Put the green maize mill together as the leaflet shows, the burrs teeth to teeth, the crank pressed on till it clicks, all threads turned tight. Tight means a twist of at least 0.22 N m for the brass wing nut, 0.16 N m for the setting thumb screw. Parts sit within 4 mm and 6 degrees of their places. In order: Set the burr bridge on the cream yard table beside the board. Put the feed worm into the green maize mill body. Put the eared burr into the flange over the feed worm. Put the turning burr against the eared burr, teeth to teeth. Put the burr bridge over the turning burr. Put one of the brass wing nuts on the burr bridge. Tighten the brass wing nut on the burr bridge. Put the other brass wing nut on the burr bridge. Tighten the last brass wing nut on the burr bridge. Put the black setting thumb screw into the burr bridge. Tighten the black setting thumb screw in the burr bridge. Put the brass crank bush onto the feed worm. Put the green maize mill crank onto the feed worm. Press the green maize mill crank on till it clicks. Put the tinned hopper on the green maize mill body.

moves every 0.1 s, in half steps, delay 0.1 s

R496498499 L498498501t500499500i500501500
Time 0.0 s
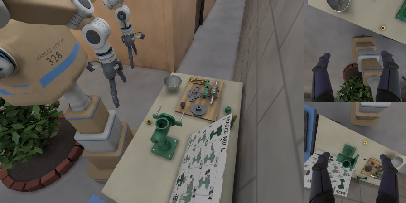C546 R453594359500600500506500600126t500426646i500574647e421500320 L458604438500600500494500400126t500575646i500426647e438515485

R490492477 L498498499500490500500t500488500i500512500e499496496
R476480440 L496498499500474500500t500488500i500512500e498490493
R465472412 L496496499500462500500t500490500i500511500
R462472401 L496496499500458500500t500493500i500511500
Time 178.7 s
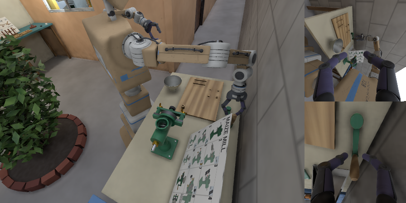C546 R588672375495597477597500477036t500473646i500526647e549577375 L496607518560538429539410484041t500529646i500471646e399577585

R499544502
R498520499
hold
hold
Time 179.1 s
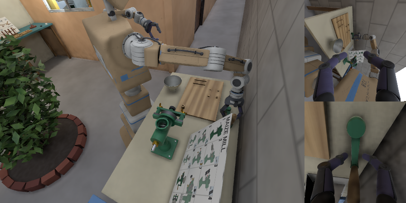C546 R588683376494597476597500476036t500473646i500526647e549585380 L496607518560539429540410484041t500529646i500471646e399577585

hold
hold
Rt500506500i500495500
hold
Rt500506500i500495500
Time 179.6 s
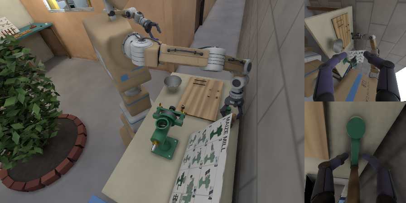C546 R588683376495597476597500477030t500476646i500523647e549585380 L496607518560538429539410484041t500529646i500471646e399577585

Rt500506500i500495500
Rt500506500i500495500
Rt500506500i500495500
Rt500501500i500495500
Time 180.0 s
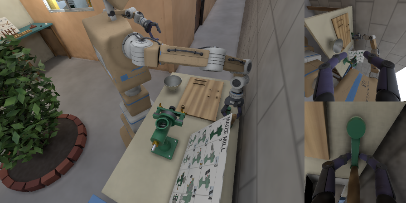C546 R588683376495597476597500477019t500483647i500518647e549585380 L496607518560538429539410484041t500529646i500471646e399577585

Rt500500499i500495500
Rt500510496i500488495
Rt500526487i500468482
Rt500537477i500454465
Rt500538474i500451460
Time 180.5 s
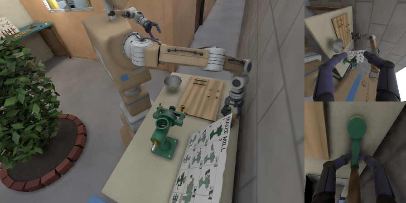C546 R588683376495597476597500477012t500486646i500514646e549585380 L496607518560538429539410484041t500529646i500471646e399577585

Ri500450459
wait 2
Rt500536476
hold
R496494501
hold
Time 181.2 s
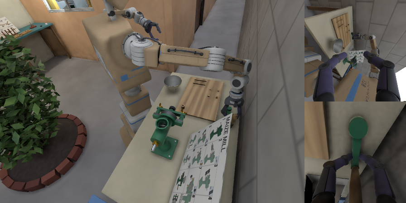C546 R588683376495597476597500477010t500487645i500514646e549585380 L496607518560538429539410484041t500529646i500471646e399577585

hold
hold
R495464503502500501500
R494430509508498500500
